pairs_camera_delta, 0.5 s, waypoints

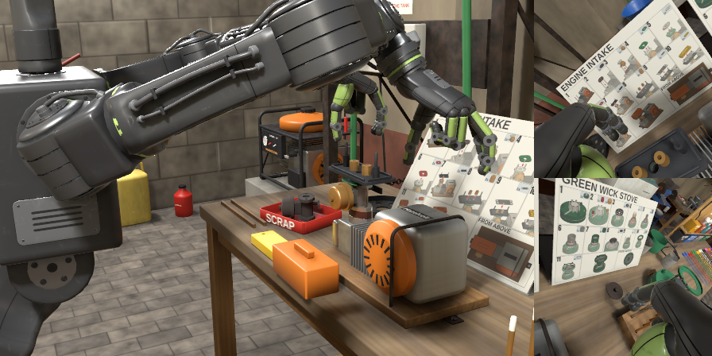R 264 -25 886, 4 97 26, 85 11 -52, 96, tips 15 -9 124, 23 102 125, 6 103 125, -10 41 66, -21 39 60. L 170 -88 1126, 5 96 27, -92 16 -37, 69, tips 15 -5 124, 24 -89 125, 7 -89 125, -10 -40 66, -22 -39 60. Base. Camera 474, -4 -97 -26

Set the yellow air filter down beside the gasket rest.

R: position x=-1 y=-1 z=+0 thumb thumb_x=+0 thumb_y=+0 thumb_z=+0 index index_x=+0 index_y=+1 index_z=+0 middle middle_x=+0 middle_y=+0 middle_z=+0 ring ring_x=+0 ring_y=+0 ring_z=-1 little little_x=+1 little_y=+0 little_z=-1 | L: position x=-81 y=-5 z=+40 rotation rx=-0.5 ry=-0.6 rz=+0.0 thumb thumb_x=+0 thumb_y=+0 thumb_z=+0 index index_x=+0 index_y=+0 index_z=+0 middle middle_x=+0 middle_y=+0 middle_z=+0 ring ring_x=+0 ring_y=+0 ring_z=+0 little little_x=+0 little_y=+0 little_z=+0 | base forward=+0 left=+0 turn_left=+0.0
